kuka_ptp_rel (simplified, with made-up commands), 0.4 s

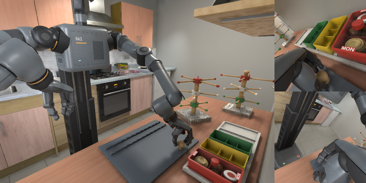R joints 11 83 -22 101 -62 86 79, 387 -299 258, 0 0 -100, -41 91 0, 22, tips 17 28 123, 25 67 125, 6 66 125, -13 40 66. L joints 73 13 -98 32 -119 67 -74, 666 107 44, 0 1 -100, -58 -82 0, 40, tips 17 -17 123, 26 -75 125, 6 -73 125, -13 -40 67. Torso joints 832. Base. Camera 873 -457 474, -62 72 -30, 76 65 0

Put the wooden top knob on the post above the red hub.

R: GRIP(21.9)
L: PTP_REL {A1 0.01, A2 0.06, A3 -0.01, A4 0.10, A5 -0.01, A6 0.00, A7 0.04}
L: GRIP(25.7)
L: SET_thumb({thumb_x 0.4, thumb_y -4.7, thumb_z 0.0})
L: SET_index({index_x -1.1, index_y 7.9, index_z 0.0})
L: SET_middle({middle_x 0.0, middle_y 6.3, middle_z 0.0})
